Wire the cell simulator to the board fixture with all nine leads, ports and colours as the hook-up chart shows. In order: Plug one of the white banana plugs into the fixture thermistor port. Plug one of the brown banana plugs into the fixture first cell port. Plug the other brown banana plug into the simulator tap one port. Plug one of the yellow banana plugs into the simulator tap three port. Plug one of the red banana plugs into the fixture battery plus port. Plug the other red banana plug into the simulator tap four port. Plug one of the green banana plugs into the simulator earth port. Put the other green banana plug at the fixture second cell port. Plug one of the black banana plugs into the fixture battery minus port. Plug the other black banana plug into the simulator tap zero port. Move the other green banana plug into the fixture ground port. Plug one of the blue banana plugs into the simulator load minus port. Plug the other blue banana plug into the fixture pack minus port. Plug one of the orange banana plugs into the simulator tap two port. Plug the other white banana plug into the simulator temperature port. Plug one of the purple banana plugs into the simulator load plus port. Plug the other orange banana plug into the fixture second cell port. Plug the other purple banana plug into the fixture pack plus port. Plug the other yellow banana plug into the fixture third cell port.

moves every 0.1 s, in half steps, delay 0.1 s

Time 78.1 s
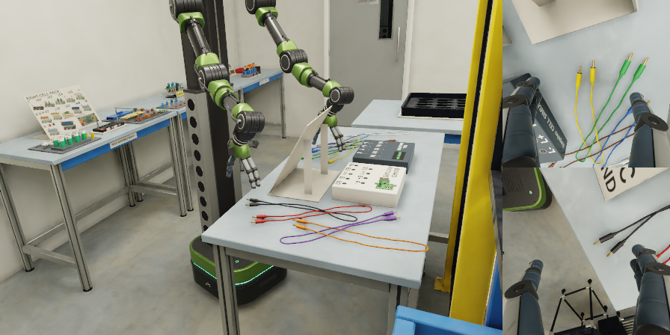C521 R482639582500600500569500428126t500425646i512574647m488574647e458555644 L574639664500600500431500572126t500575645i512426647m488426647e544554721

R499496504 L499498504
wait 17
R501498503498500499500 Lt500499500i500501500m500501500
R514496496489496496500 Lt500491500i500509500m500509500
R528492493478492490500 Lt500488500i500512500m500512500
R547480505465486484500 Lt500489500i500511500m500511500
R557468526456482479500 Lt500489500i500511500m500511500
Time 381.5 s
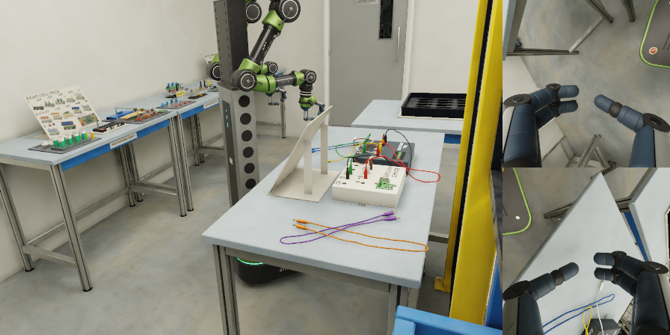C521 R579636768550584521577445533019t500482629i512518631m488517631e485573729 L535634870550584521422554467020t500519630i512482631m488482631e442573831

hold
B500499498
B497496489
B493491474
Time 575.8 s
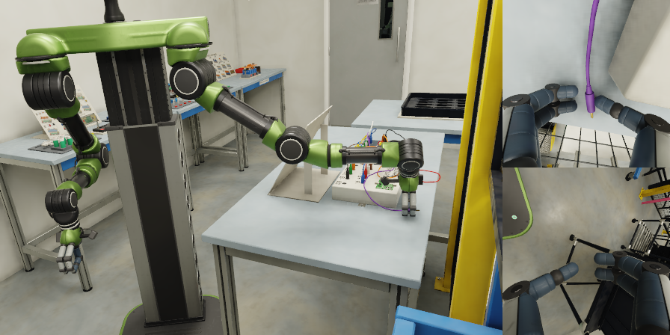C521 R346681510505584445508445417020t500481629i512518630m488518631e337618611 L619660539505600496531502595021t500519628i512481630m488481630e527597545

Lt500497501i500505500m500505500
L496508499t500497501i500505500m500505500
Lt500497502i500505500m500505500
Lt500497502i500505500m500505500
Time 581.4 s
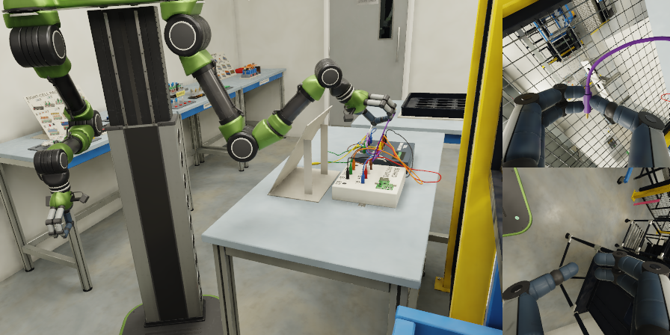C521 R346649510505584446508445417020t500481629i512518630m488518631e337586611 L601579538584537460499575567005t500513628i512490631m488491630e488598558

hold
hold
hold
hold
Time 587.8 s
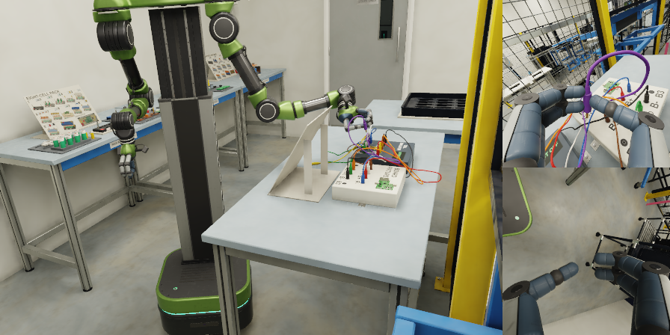C521 R363648625503584445504445416020t500481629i512518630m488518631e360586727 L602608618539516410412537469005t500513628i512490630m488491631e510597673

L456562487464498538500
L469570492474498527500
L486572497
L494572500494500506500
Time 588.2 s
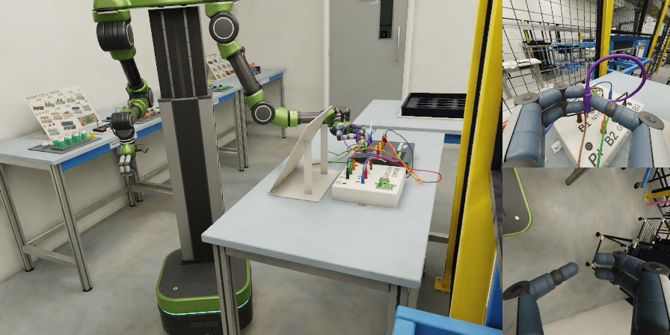C521 R363649625503584445504445416020t500481629i512518630m488518631e360586727 L595619615538506408408509463005t500513628i512490630m488491631e505599673

L497560501
L497548501
L498528499
hold
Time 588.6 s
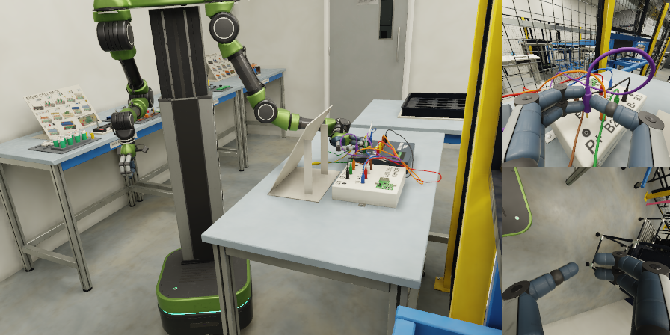C521 R363648625503584445504445416020t500481629i512518630m488518631e360586727 L595629615537505407407507463005t500513628i512490630m488491631e508598673

L498500499
hold
hold
L497506501
L498514499502498501500
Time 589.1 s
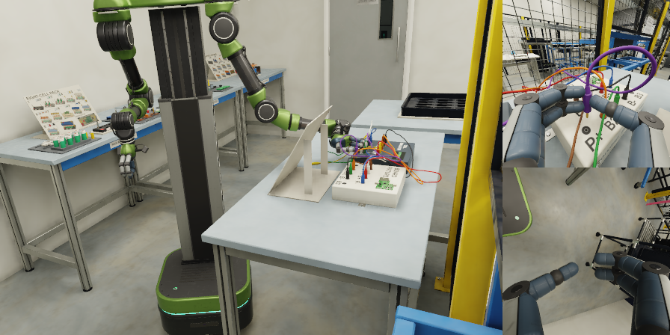C521 R363649625503584445504445416020t500481629i512518630m488518631e360586727 L595630615537505407407507463005t500513628i512490630m488491631e509598673

L498522499
L498524499
L497522501
L497518501
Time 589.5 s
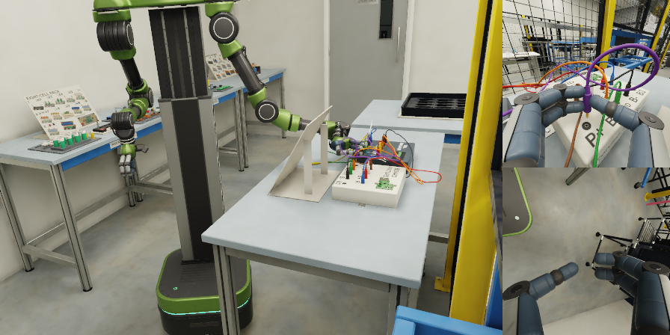C521 R363648625503584445504445416020t500481629i512518630m488518631e360586727 L595634615538506408408507462005t500513628i512490630m488491631e509597673

L497514501
L498510499
L498510499
L498510499
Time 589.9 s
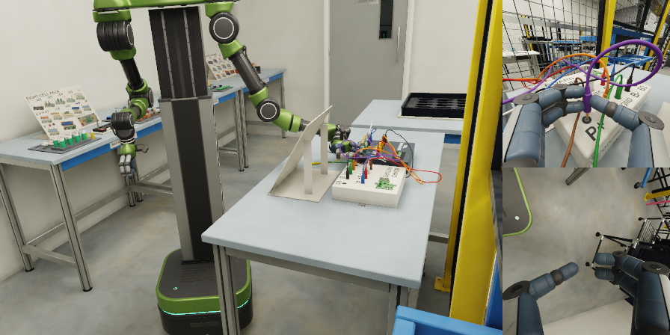C521 R363648625503584445504445416020t500481629i512518630m488518631e360586727 L595637615538506408408507462005t500513628i512490630m488491631e511597673

L497510501
L497510501
hold
L498504499
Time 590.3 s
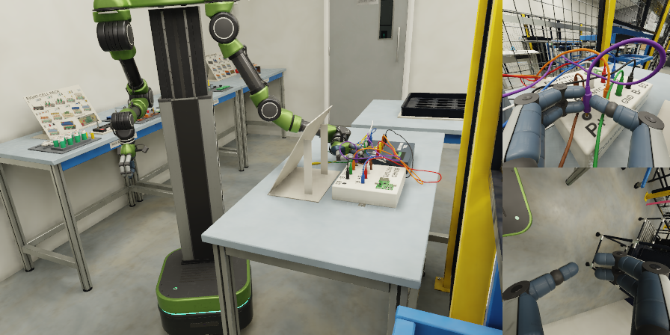C521 R363648625503584445504445416020t500481629i512518630m488518631e360586727 L595639615538506408408507462005t500513628i512490630m488491631e512596673

Lt500494497i500505498m500505497
L498502499t500493496i500506497
Lt500492496i500507497m500506497
Lt500491495i500508496m500507496
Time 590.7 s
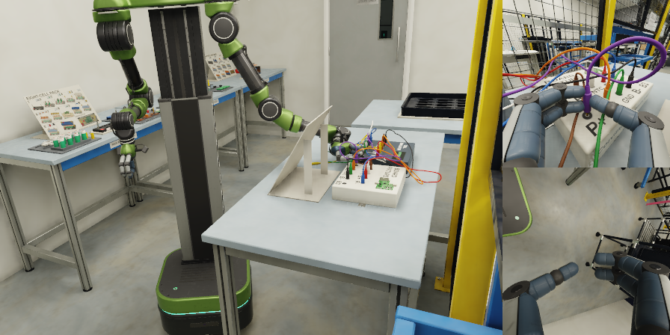C521 R363649625503584445504445416020t500481629i512518630m488518631e360586727 L595639615538506408408507462005t500513628i512490631m488491631e513596673

L497502501506500500500t500487491i500512493m500511493
L495502503512500502500t500487491
L495506503t500487491i500513493m500512493
L495510503
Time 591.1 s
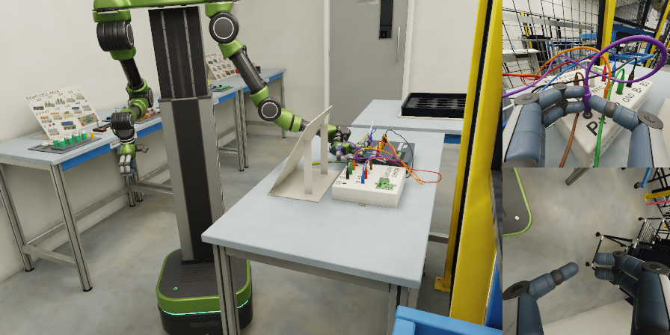C521 R363649625503584445504445416020t500481629i512518630m488518631e360586727 L595639615538509408408508462003t500511627i512490630m488491631e512596673

L497516501t500488493
L497522501502500501500
L498522499
L496526501
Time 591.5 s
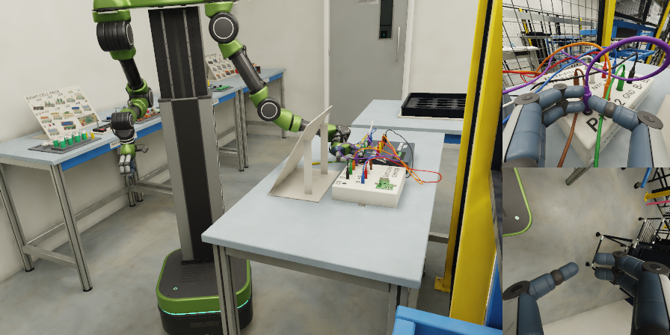C521 R363649625503584445503445416020t500481629i512518630m488518631e360586727 L595640615538510408408509463003t500511627i512490631m488492631e512596673

L496526501
hold
hold
hold
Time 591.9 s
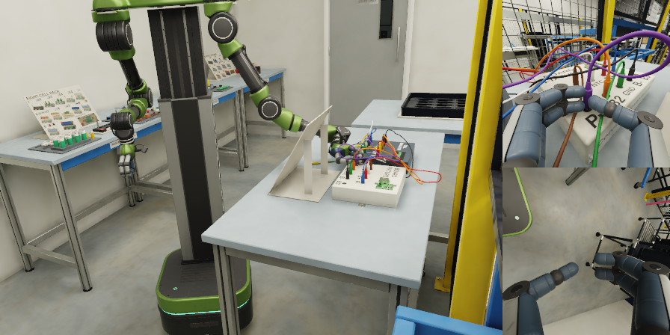C521 R363649625503584445503445416020t500481629i512518630m488518631e360586727 L595642615538511408408509463003t500511627i512491631m488491631e513596673

L498508499
L498502499
L500498500
L500496500
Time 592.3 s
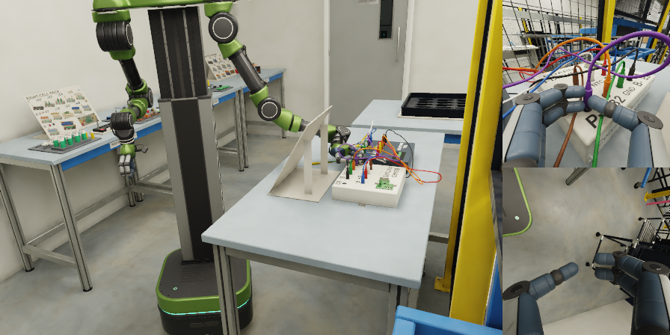C521 R363649625503584445503445416020t500481629i512518630m488518631e360586727 L595642615538511408408509463003t500511627i512491631m488491631e512596673

hold
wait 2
Lt500488493i500511494m500510493
L497498501502500501500t500495498i500504497m500503496
L497492497503500505500t500503501i500496499m500495498
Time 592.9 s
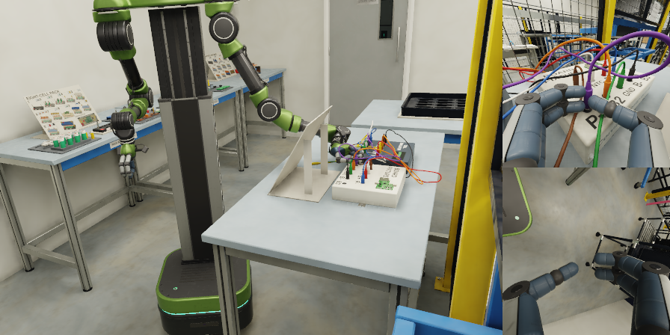C521 R363648625503584445504445416020t500481629i512518630m488518631e360586727 L595642615538512408408508463003t500511627i512491631m488492631e512596673

L496488494502500507500t500506502i500493500m500492499
L496488494t500508502i500492500m500491500
L497492497501500503500t500507502m500494501
Lt500502501i500498500m500498501
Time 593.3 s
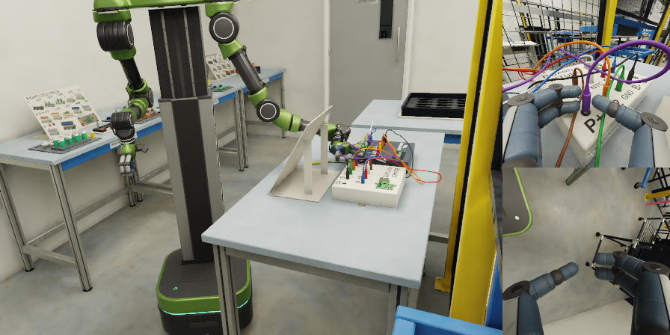C521 R363648625503584445504445416020t500481629i512518630m488518631e360586727 L594640615538514408407505463016t500517629i512484630m488484630e511597673

hold
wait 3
L498500499
hold
hold
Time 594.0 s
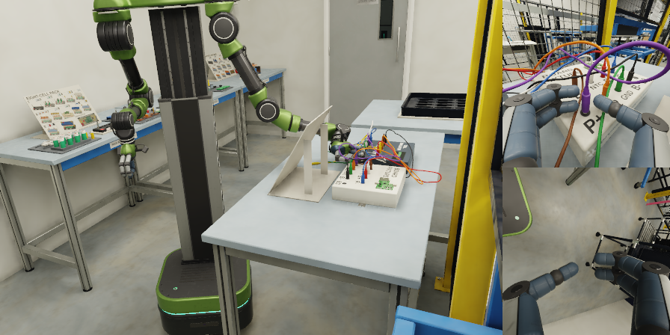C521 R363648625503584445504445416020t500481629i512518630m488518631e360586727 L594640615538514409407505463018t500518630i512483630m488483631e510597673

hold
Lt500496500i500504500m500505500
L498498499t500495500i500505500
Lt500495500i500505500m500505500
Lt500495500i500505500m500506500
Lt500497500i500505500
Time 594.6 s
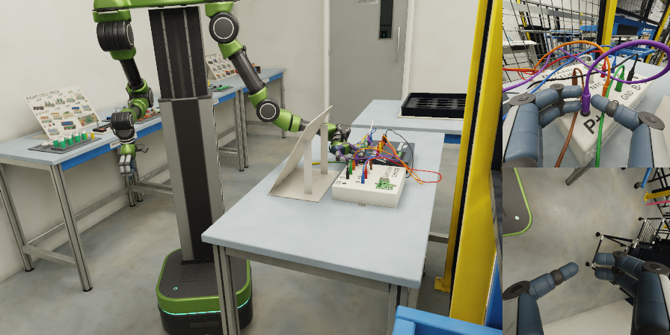C521 R363648625503584445504445416020t500481629i512518630m488518631e360586727 L594640615538514409407505463010t500514630i512487631m488487631e510597673

Lt500497498i500502499m500502498
Lt500493496i500505498m500505497
Lt500490494i500507496m500508496
Lt500490494m500508496
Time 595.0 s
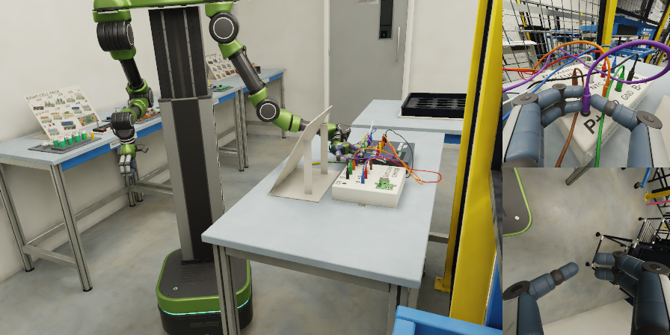C521 R363648625503584445504445416020t500481629i512518630m488518631e360586727 L595640615538514409407505463007t500512630i512489631m488489631e510597673

hold
Li500507496
hold
hold
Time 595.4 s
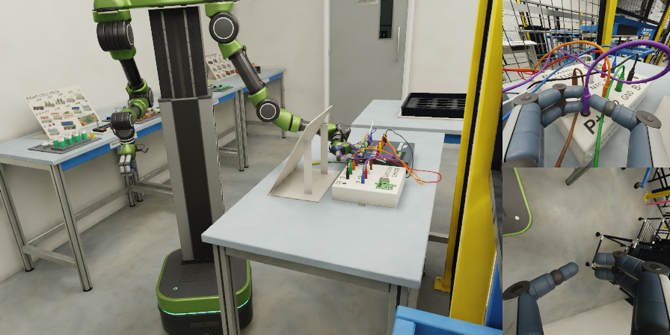C521 R363648625503584445504445416020t500481629i512518630m488518631e360586727 L595640615538514409407506463005t500511629i512489631m488489631e510597673

L497496501496500499500t500487491i500511494m500511494
L497494503492500497500t500483487i500514492m500515491
L497498503t500483487
L497504501
L497510501i500514492
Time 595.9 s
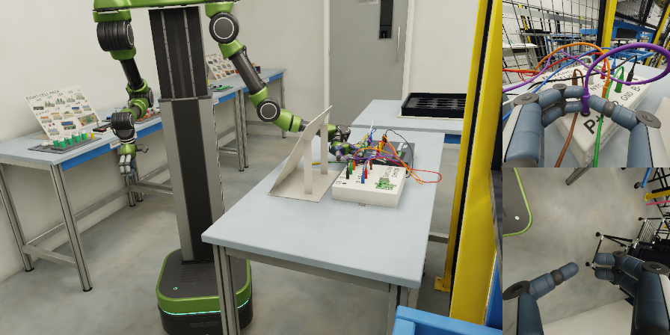C521 R363648625503584445504445416020t500481629i512518630m488518631e360586727 L594640615538511408407505463003t500510628i512489630m488489631e511597673

L497516501
L497524501
L498530499
L496532499
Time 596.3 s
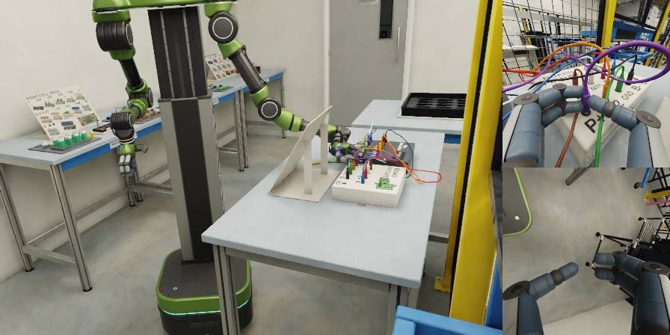C521 R363649625503584445503445416020t500481629i512518630m488518631e360586727 L595640615538510408408506463003t500510627i512489630m488490631e513596673

hold
hold
hold
hold
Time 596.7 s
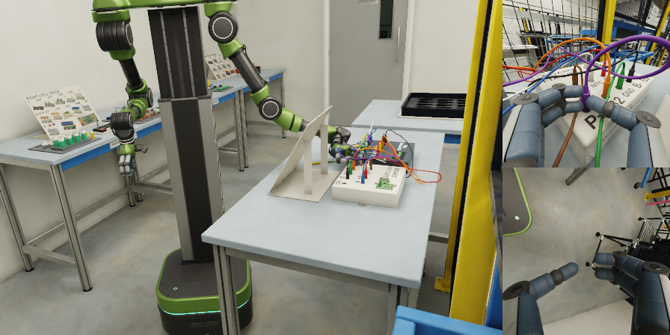C521 R363649625503584445503445416020t500481629i512518630m488518631e360586727 L594642615538510408408506462003t500509626i512489631m488490631e514595673

L498510499
L498504499
L498500499
L498496499
hold
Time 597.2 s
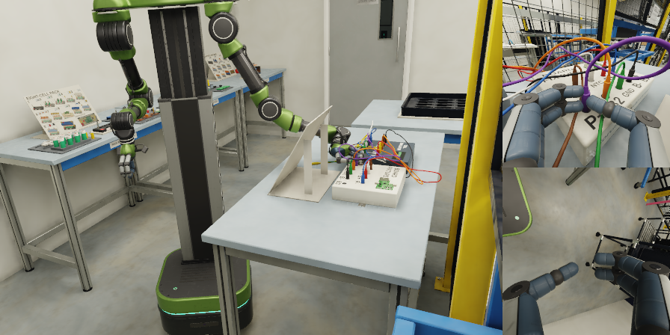C521 R363649625503584445504445416020t500481629i512518630m488518631e360586727 L595642615538511408407506462003t500509626i512489631m488490631e513596673

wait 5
L498496499
hold
hold
L496500499t500486491i500514491
